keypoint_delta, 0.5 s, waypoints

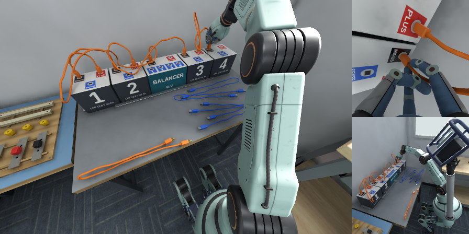R 193 283 733, -18 80 58, -24 -60 76, 16, tips 0 28 102, 7 4 149, -12 1 148. Base. Camera 448, 0 81 59, 100 0 0

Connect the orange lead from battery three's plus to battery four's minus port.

R502496502501506489499503498t500500500i505501495m520506490 B500500500
